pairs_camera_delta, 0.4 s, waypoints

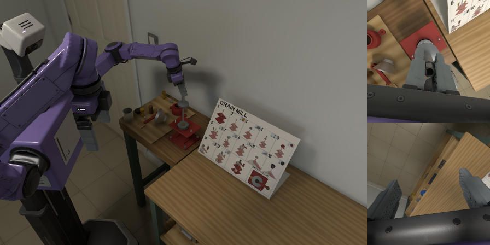R -213 22 714, 1 75 66, 7 -66 75, 94. L 0 -143 1342, 29 71 65, 8 65 -75, 17. Base. Camera 1085, -1 -75 -66

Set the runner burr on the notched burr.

R: position x=-1 y=+0 z=+0 | L: position x=-1 y=+56 z=+48 rotation rx=+0.0 ry=+0.4 rz=+0.3 grip=-8 | base forward=+0 left=+0 turn_left=+0.0
